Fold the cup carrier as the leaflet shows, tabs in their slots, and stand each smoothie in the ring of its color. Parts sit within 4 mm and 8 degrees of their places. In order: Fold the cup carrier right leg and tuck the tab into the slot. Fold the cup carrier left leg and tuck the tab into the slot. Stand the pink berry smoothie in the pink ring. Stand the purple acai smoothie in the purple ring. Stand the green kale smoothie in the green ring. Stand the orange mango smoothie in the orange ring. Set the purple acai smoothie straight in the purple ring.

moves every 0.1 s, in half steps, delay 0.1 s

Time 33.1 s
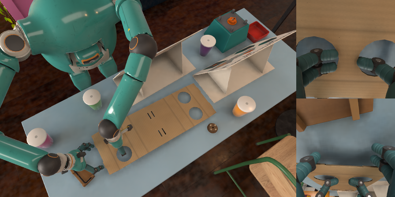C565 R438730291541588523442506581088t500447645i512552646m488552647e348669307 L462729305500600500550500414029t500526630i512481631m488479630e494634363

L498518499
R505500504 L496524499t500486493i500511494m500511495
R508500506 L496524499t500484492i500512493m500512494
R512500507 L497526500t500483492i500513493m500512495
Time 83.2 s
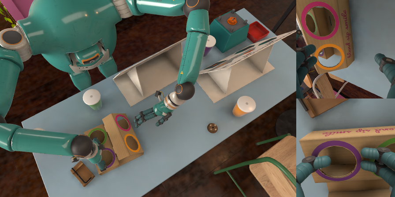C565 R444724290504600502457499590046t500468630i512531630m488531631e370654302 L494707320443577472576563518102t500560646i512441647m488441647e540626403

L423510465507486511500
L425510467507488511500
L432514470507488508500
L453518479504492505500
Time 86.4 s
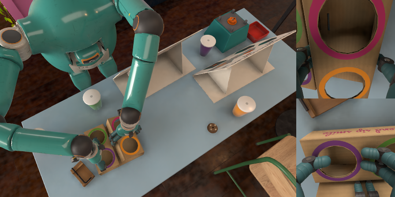C565 R445724290504600502457500590046t500468630i512531630m488531631e370654302 L471723311482598490588521542097t500557646i512442647m488443647e498617370

Lt500496500i500502500
L501500498498500506500t500499500i500501500m500501500
L501498498497500510500t500501501i500499500m500499500e537508514
L500496497496500512500t500502501i500497500m500497500
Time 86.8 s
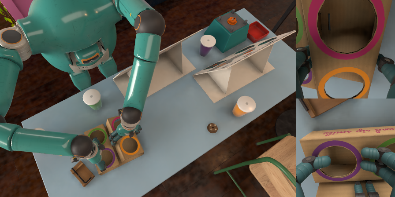C565 R445724290504600502457500590046t500468630i512531630m488531631e370654302 L471723311479597489588524542098t500558646i512442647m488443647e499617371

L498494496494500511500t500503500i500496500m500496500
L498494499493500512500t500502500
L503494500493500515500t500501500i500498500m500498500
L506496502493500515500
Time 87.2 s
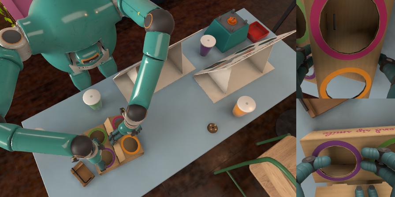C565 R445724290504600502457500590046t500468630i512531630m488531631e370654302 L470721311469594485585535540107t500563646i512438647m488438647e509619374

Ri500507507 L509496502493500515500
Lt500499501
hold
Ri500507506 Li500501501
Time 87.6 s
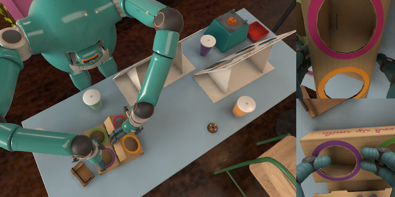C565 R444723290504600502457499590046t500468630i512531631m488531631e370654302 L471720311463591482582542539108t500562646i512437647m488437647e514621377

L501502498500500500500
L500500500499500502500t500498499i500499500
L497492498495500514500t500490501i500508501m500509502
L494482495489500524500t500478501i500518502m500518502
L498474496486500527500t500465500i500526502m500526502
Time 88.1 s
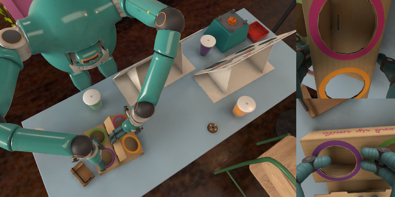C565 R444723290504600503457499590046t500468630i512531631m488531631e370654302 L471720311459589480580545539107t500562646i512437647m488438647e517622378

L501468498487500523500t500466499i500519501m500520501
L504466501492500514500t500473499i500511500m500512500
Ri500507505 L507466501t500483498i500503498m500504498
L509474502t500496498i500502498m500503498
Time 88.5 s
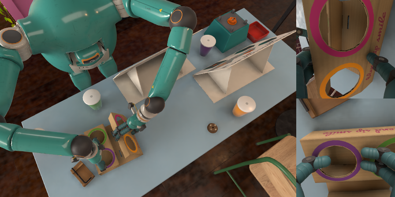C565 R444723290504600502457499590046t500468630i512531631m488531631e370654302 L472714312447580474572560535067t500541647i512457649m488457649e527626385

L510486503t500504499i500500498m500501498
L508494503t500502499i500503499m500503499
Lm500503499
Lt500500499i500501499m500502499
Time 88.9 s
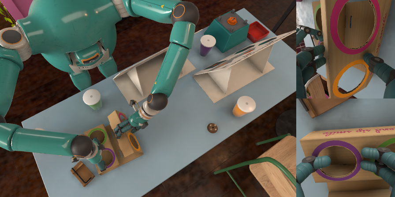C565 R444723290504600502457499590046t500468630i512531630m488531631e370654302 L474709312446580473572560534066t500540645i512457647m488458647e529624388

Lt500501499m500501499
Li500499500
Lt500501499m500500499
Lt500501500
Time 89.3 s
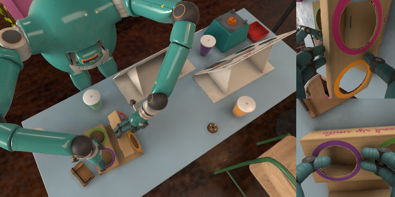C565 R444723290504600502457499590046t500468630i512531630m488531631e370654302 L474709313446580473572560534067t500541644i512457646m488458646e529624388

hold
Lt500501500m500501500
hold
hold
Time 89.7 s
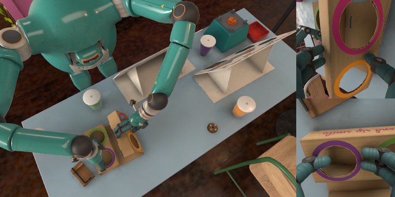C565 R444723290504600502457499590046t500468630i512531630m488531631e370654302 L474709313446580473572560534069t500542644i512456647m488457645e529624388

hold
Lm500501500
Lt500502501i500499500m500500501
L501500498t500508501i500494500m500494501
L503498500t500515501i500487500m500487501
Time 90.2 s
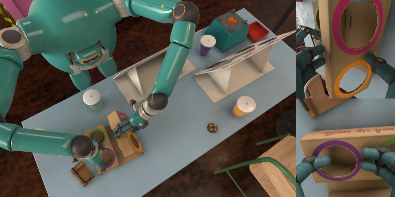C565 R444723290504600502457499590046t500468630i512531630m488531631e370654302 L474709313446580473572560534071t500544644i512455647m488456646e529624388

L506494499t500516501i500486500m500485501
Lm500488500
L503496500m500494500
hold
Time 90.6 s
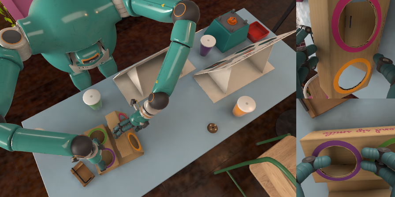C565 R444724290504600502457499590046t500468630i512531630m488531631e370654302 L474708313446580473572560534101t500560646i512441647m488441647e529623389

Ri500506505 L501500498
hold
hold
hold
L514496505
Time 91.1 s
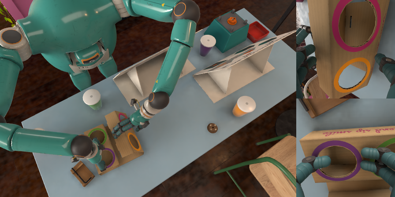C565 R444724290504600502457499590046t500468630i512531630m488531631e370654302 L475708313446580473572560534103t500561646i512440647m488440647e529623389

L524494511
L521500509
L506512502
L489522491
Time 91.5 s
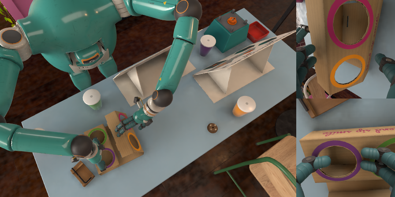C565 R444724290504600502457500590046t500468630i512531630m488531631e370654302 L478707315446580473572561534103t500561646i512440647m488440647e531623391

L478528486
L475534486
L481536488501500498500
L487534490503500492500
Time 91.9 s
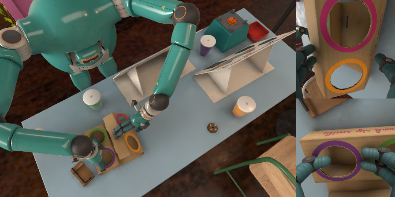C565 R444724290504600502457499590046t500468630i512531630m488531631e370654302 L474714313446580474572560534104t500561646i512440647m488440647e528627386

L492532494507500485500
L492526497512500479500
L495522496515500471500i500502500m500502500
L497520498517500468500i500503500
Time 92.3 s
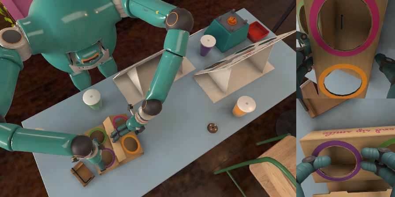C565 R444724290504600502457499590046t500468630i512531630m488531631e370654302 L472719312454586478577551537105t500561646i512438646m488438646e522625381

L498518499515500471500m500503500
L501512498509500482500
Li500504501m500504501
L503502500i500504501
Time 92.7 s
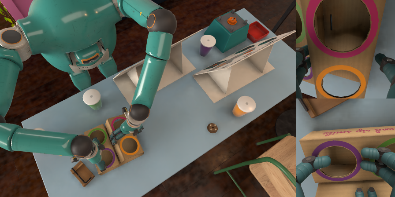C565 R444724290504600502457499590046t500468630i512531630m488531631e370654302 L472723312471595486585532541105t500561646i512438646m488438646e508619374

Ri500506506 Lm500504501
Li500505501
Lm500504501
Lt500497500i500503501m500503501
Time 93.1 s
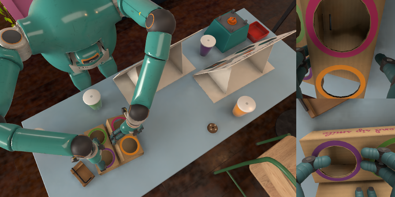C565 R444724290504600502457499590046t500468630i512531630m488531631e370654302 L472723312472595486586531541105t500561646i512439646m488439646e508619374

L500500497t500496500i500501501m500501501
Ri500507506 L497500498i500501500m500501500
L495500496501500498500t500497500i500501500
L494500495501500496500i500501500m500500499
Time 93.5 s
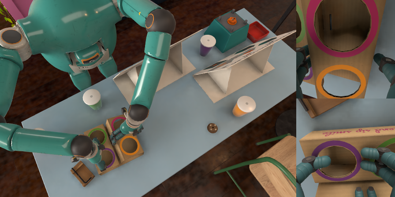C565 R444724290504600502457499590046t500468630i512531630m488531631e370654302 L472722311472595486586531541102t500558646i512439647m488439647e507619373

L494504495503500492500i500500501m500499500e481496492
L495506496506500489500t500501500i500502500m500502500e475502486
L495508496508500486500t500497501i500506501m500506502
L495508496507500485500t500493501i500509501m500510502
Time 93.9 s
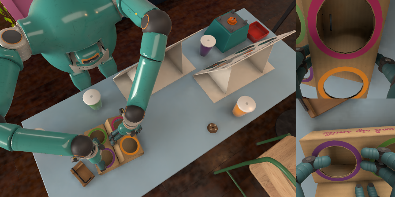C565 R444724290504600502457499590046t500468630i512531630m488531631e370654302 L471723311478597489588524542102t500558646i512438647m488438646e501618371

L498506496506500489500t500492501e480504490
L500504497t500492501m500506501
Lt500492500m500504500
Lt500492500i500504500
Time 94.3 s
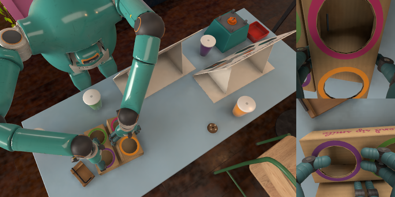C565 R444724290504600502457499590046t500468630i512531630m488531631e370654302 L470724311484598492589518543094t500555646i512444647m488444647e499619370

Lm500504500
Lt500492500i500505500m500505500
Lt500491500i500505500m500505500
Li500505500m500505500
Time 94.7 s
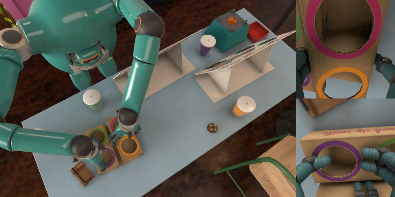C565 R444724290504600502457499590046t500468630i512531630m488531631e370654302 L470724311484598492589518542091t500554646i512445647m488446647e499619370

Lt500490500i500505500m500505500
hold
hold
hold
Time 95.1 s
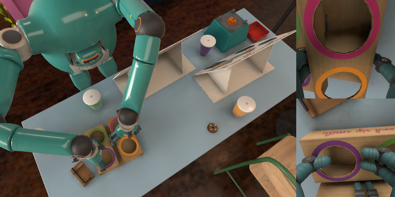C565 R444724290504600502457499590046t500468630i512531630m488531631e370654302 L470724311484598492589517542088t500553646i512447647m488447647e499619370

hold
L503498500495500509500t500492500
L506494502491500518500t500497500i500502500m500501500
L504488501488500526500t500501500i500499500m500499500
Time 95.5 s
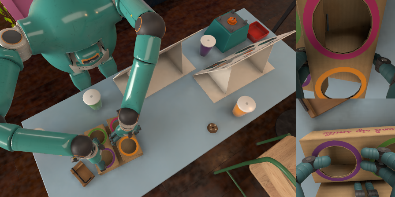C565 R444724290504600502457499590046t500468630i512531630m488531631e370654302 L471723311480597490588522542087t500552646i512447647m488448647e504619372

L500484497485500529500t500502500i500498500m500498500
L500484497486500527500t500502500i500497500m500497500
L500486497490500523500t500501500i500497500m500497500
Ri500508507 L500486497490500520500t500504500i500494500m500494500
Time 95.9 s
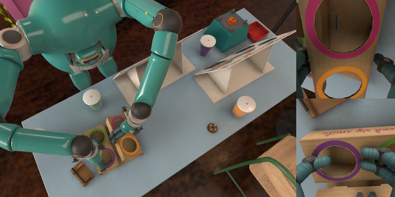C565 R444724290504600502457499590046t500468630i512531630m488531631e370654302 L470720311461590481582543539098t500559645i512443646m488444647e517623378

L500486497490500520500t500503501i500494500m500494500
L503480500490500520500i500495500m500495500
L509474502492500519500i500499500m500499500
L514466505495500514500i500501500m500501500
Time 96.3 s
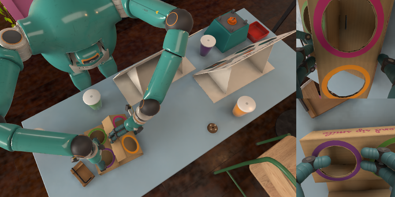C565 R444723290504600502457499590046t500468630i512531631m488531631e370654302 L470716311450583475575555536110t500566645i512438647m488438647e525626383

Ri500508506 L517466508t500496500
L517474508t500498500
L516486505
L510496503
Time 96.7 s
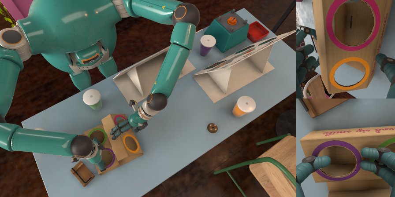C565 R444723290504600502457499590046t500468630i512531631m488531631e370654302 L473709313446580473572561534106t500562646i512438647m488439647e530625388

hold
hold
hold
L496512495
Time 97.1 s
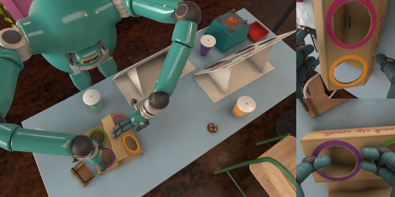C565 R444723290504600502457499590046t500468630i512531631m488531631e370654302 L475709313446580473572561534106t500562646i512438647m488439647e530625389

Ri500508505 L495522494
L498524496
L501518498
L497520498
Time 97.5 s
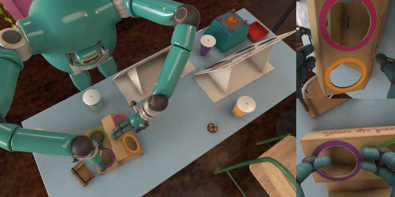C565 R444723290504600502457499590046t500468630i512531630m488531631e370654302 L474713313445580474572561534106t500562646i512438647m488439647e530627388

L491524493
L494524495
L501522498501500498500i500501500
Ri500507506 L506522502503500492500
